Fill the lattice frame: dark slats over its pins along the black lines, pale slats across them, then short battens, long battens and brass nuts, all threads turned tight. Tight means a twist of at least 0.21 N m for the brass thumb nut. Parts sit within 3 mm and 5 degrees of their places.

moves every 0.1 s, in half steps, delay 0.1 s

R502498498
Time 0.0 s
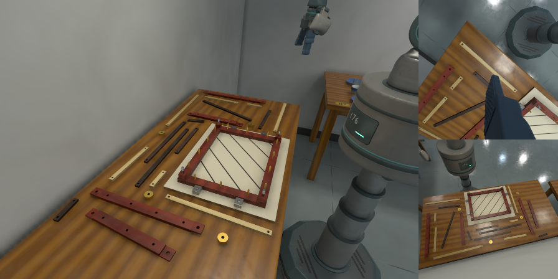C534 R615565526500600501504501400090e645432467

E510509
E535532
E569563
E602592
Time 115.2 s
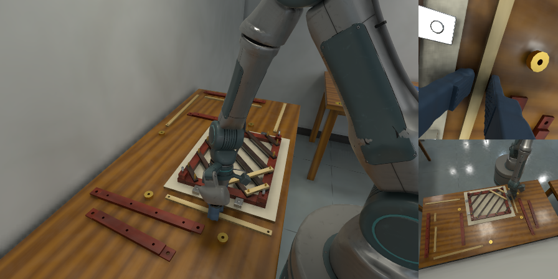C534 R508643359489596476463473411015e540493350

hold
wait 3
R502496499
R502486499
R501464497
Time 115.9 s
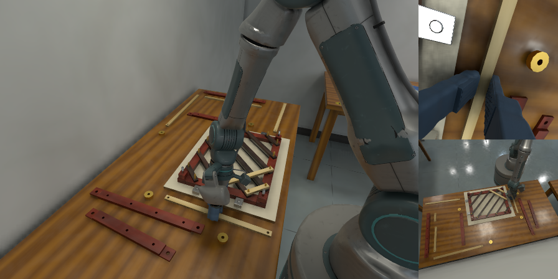C534 R507643359489596475463473411014e540493350

R503442497
R505426503500498500500
R508424512500494500500
R517430534498482501500
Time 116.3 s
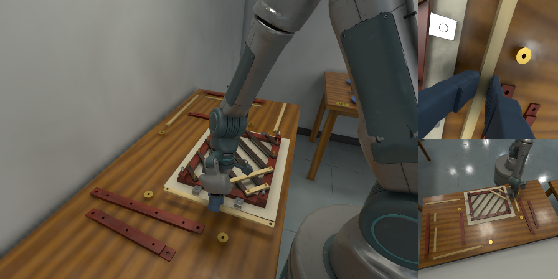C534 R508631359489596475464473411014e546488345

R529442558496470501500
R543462584496456499500
R551482600496448499500
R556494610496444498500
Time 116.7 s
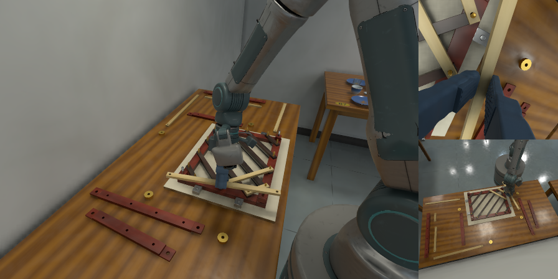C534 R516621375496595470490470405014e554486348

R558498613496442500500
R558504609496442500500
R553510599498448498500
R542518579499458498500
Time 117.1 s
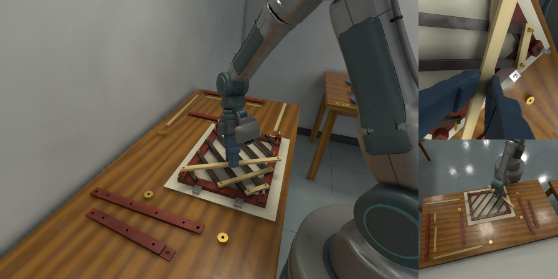C534 R527622397508594468526467409014e554493361

R528520554501470498500
R516518527
R506510510502494501500
R503504499
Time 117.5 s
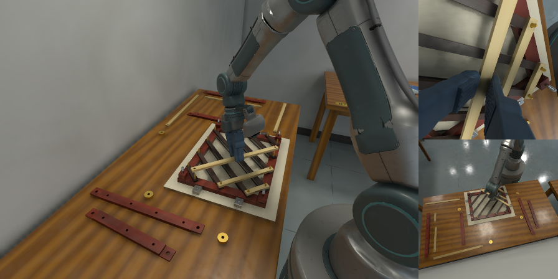C534 R530625405513594469538466414014e553497366

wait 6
R502498497
hold
R501498498
hold
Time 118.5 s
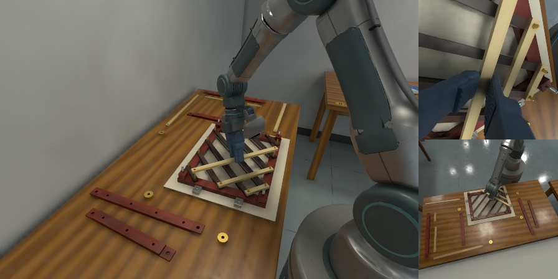C534 R530626404513594469538466414014e553497366

R501498498
R502500497
R504502497501500498500
R503504499
R503506499
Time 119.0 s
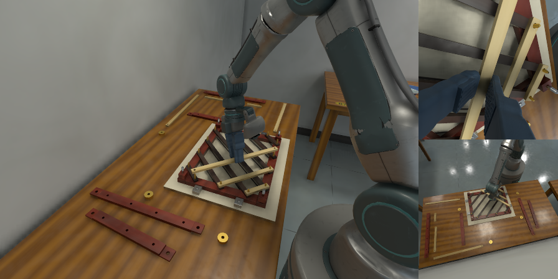C534 R530626404514594469538466414014e553497367

R503506499
R504506497
R501506498
R501508498
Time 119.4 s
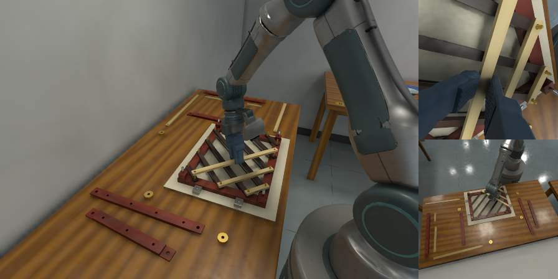C534 R531628404514594469538466414014e552499368

R501510498
R503512499
R501512498
R501512498
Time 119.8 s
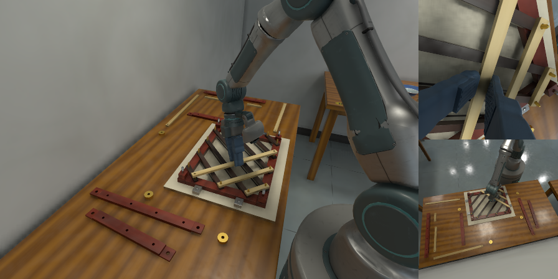C534 R530630405514594469538466414014e552500369

R502510497
R504506497
R503502499
hold
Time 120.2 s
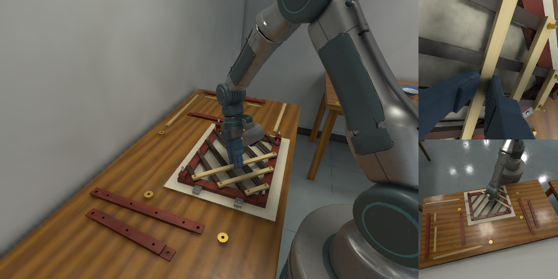C534 R530633404514594469538466414014e551501370

hold
R501498498500500500510
R502498497500500500508
hold
hold
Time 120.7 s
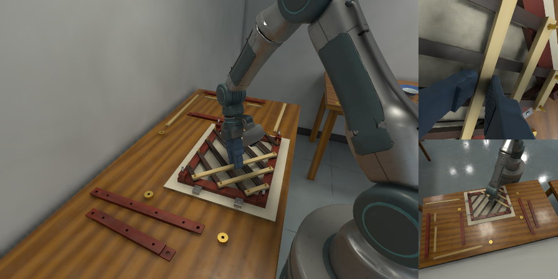C534 R531633404514594469538466414023e551501370

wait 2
R502496497
R502492497
R502484497
R503466499
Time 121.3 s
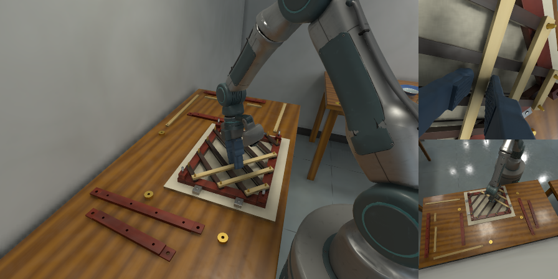C534 R531632404514594469538466414022e551501370

R503448499
R503440499
R501442498
R501458498
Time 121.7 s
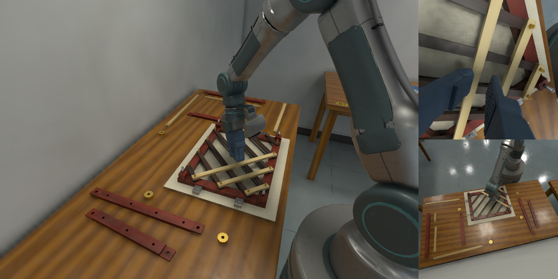C534 R531622404514594469538467414022e554495364

R501472498
hold
hold
hold
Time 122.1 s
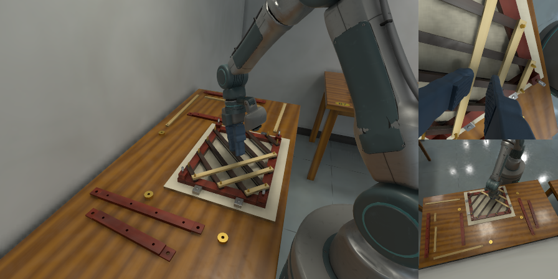C534 R531618404514594469538466414022e555494363

hold
B498495500
B495487500
B490477500
R503498502 B487468500
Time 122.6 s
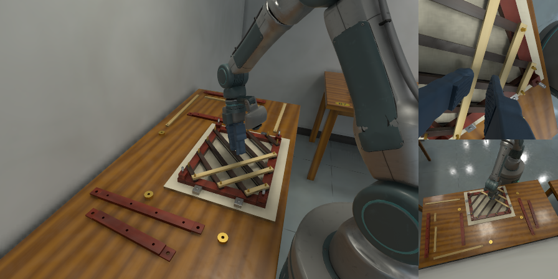C534 R532618408514594469538466414022e557494368

B483459500
B480452500
B477445500
B475440500
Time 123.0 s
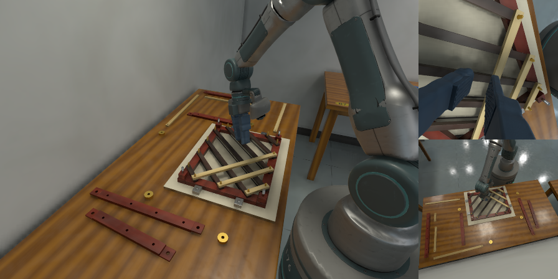C534 R540618427514594469538466414022e564494386

B473435499
B471433499
B471431500
B471431500
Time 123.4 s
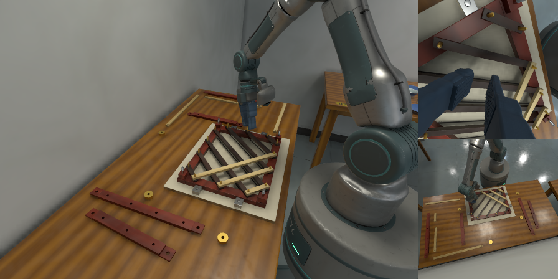C534 R550618454514594469538466414022e574494413

B472433500
B473437499
B476441500
B478447500
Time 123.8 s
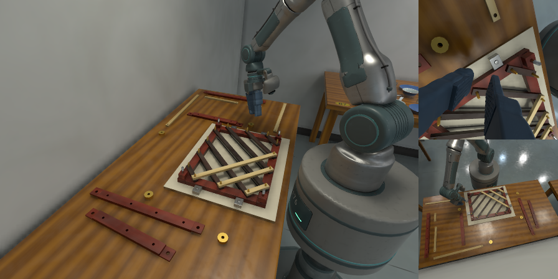C534 R559618477514594469538466414022e582494433

B481454500
B484462499
B488470500
B491480500
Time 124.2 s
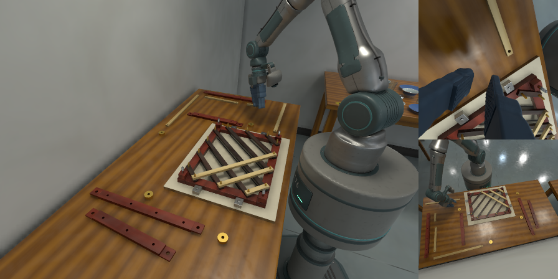C534 R567618497514594469537466414022e591494455

B495490500
hold
hold
hold
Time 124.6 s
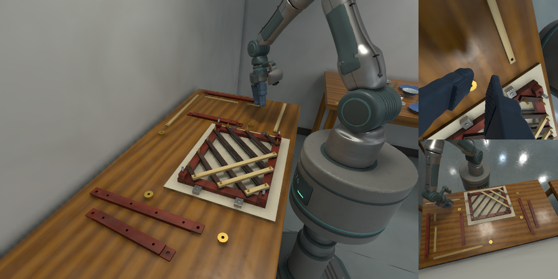C534 R568618499514594469537466414022e592494457

hold
hold
hold
hold
R506498501500498500500
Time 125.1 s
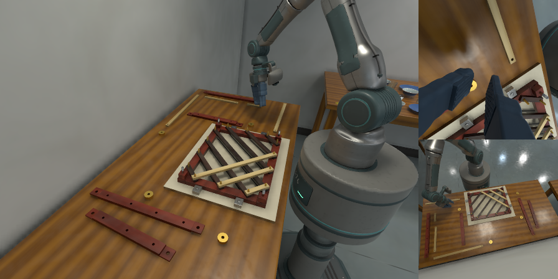C534 R568618499514594469537466414022e592494458

R514498503500492500500
R533498514502480501500
R555498525503468502500
R579506536505454503500
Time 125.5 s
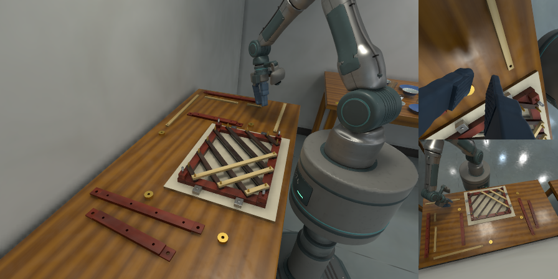C534 R572619501516594471545467417022e593494458

R594520544505444504500
R598538548505438504500
R596554546503438503500
R584560541502446503500
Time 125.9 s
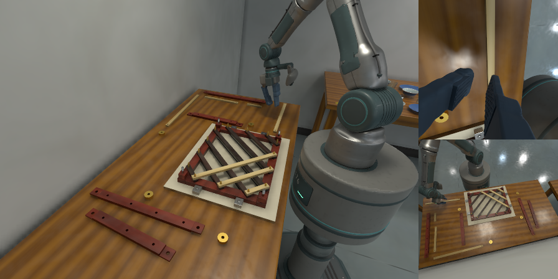C534 R590624510523595481574470440022e598494461

R569556533504456502500
R546538520504472503500
R525520509503484501500
R510506503
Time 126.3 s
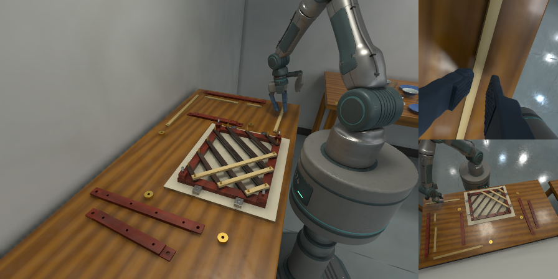C534 R602634516525596488588473462022e603498467

hold
hold
hold
R502508499502500499500
R502516499
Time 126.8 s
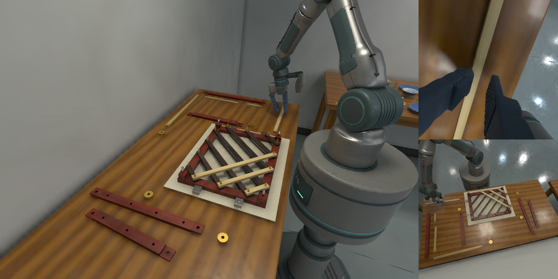C534 R602635517525596489588472462022e602499468

R500526500502502499500
R500528500
R502526499502500499500
R502520499
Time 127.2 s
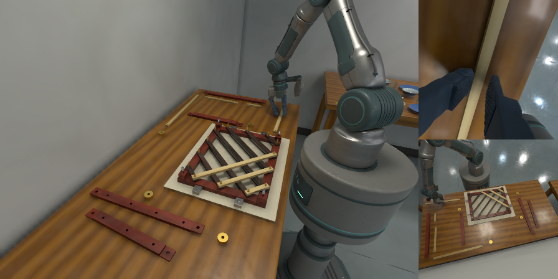C534 R602641517526596490588472461022e601502471

R503514497
R501510497
hold
hold
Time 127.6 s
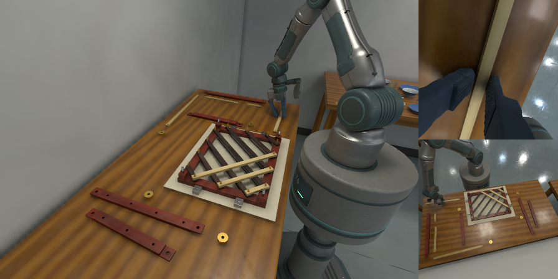C534 R602643517525596490588473462021e601503472

hold
R503504497500500500489
hold
hold
hold
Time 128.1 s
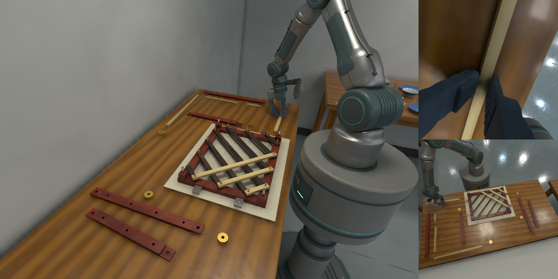C534 R602643517525596490588473462014e601503472

hold
R505502496499500498495
hold
hold
R503496497
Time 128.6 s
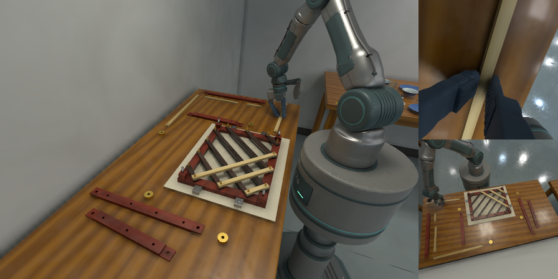C534 R602643517526596490588472462014e601503472

R503486495
R495464491500502500500
R485444480500506500500
R465430459500512500500
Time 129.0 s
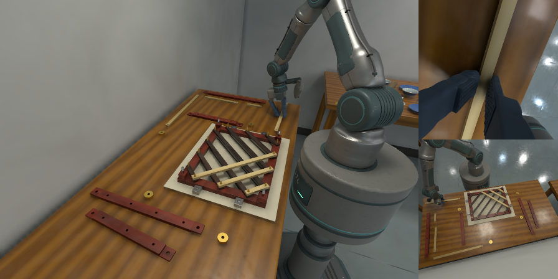C534 R602640517526596490588472461014e601501470

R446428438500518500500
R431440420500522500500
R422458409497524499500
R418478406497526499500
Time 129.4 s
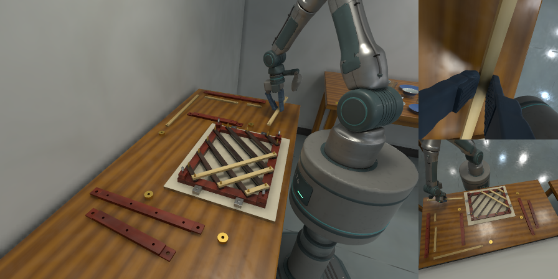C534 R592627506525596488583472452014e599492458

R417490406496528500500
R417496404497528502500
R417498404497526502500
R417498404498526501500
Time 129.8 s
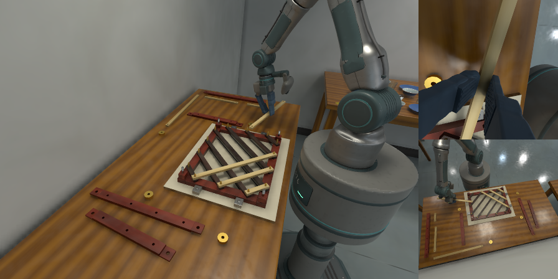C534 R575625487523596483573471438014e592489449

R416500405497528500500
R417500405497528500500
R417500405497528500500
R417498405499526501500
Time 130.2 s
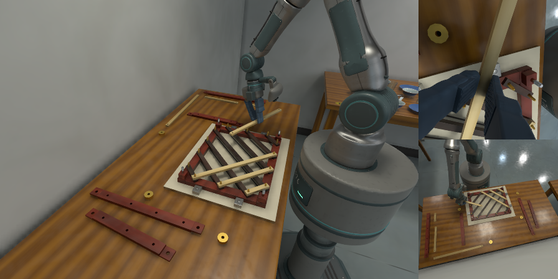C534 R558625469520596479560470426014e584488442

R417498404497526503500
R421500407497526503500
R426500415496524502500
R443502435497520501500
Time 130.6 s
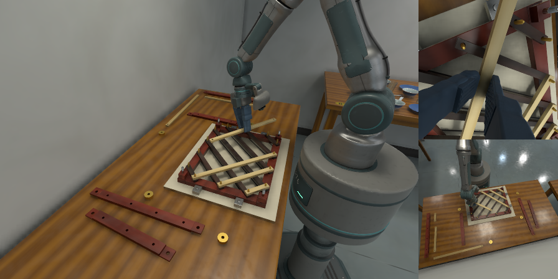C534 R540625448515595475544470416014e576488432

R459502456497514501500
R479502476
hold
hold
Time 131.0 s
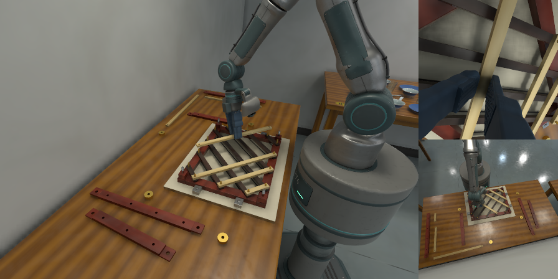C534 R532626440513595472538469413014e573489430

hold
R501498498
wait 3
R504502497
R504506497
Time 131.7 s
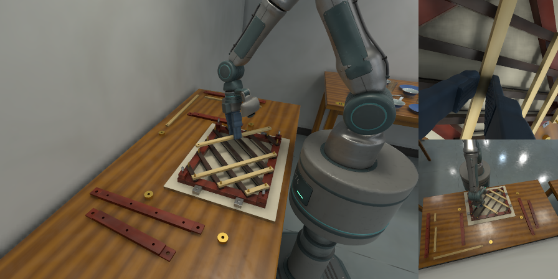C534 R532626440513595472538469413014e573489430

R504508497501500503500
R501506498
R501506498
R501506498
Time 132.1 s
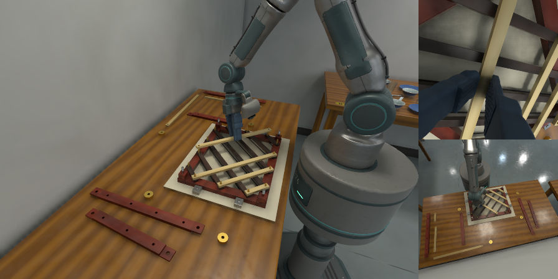C534 R532628440512595472538470413014e572490431

R503508499
R503508499
R504510497
R502512496
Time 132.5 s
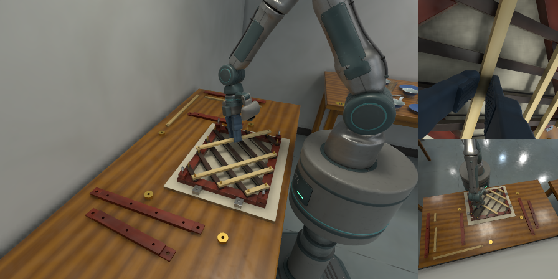C534 R532630440512595472538470413014e571491432

R502514496
R503512499
R503508499
R503504499
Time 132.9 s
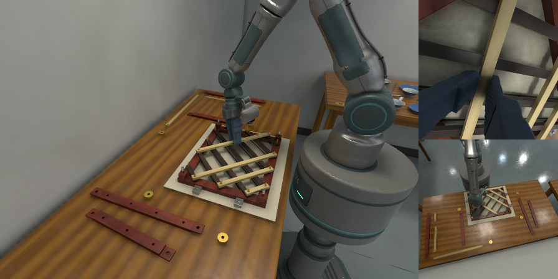C534 R532633440512595472538470413014e569492433

hold
hold
R502498496500500500510
R503498495500500500504
hold
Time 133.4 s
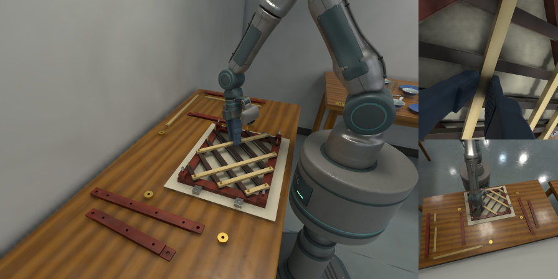C534 R533633440512595472538470413014e569492432

hold
R501498498
hold
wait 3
R503492499
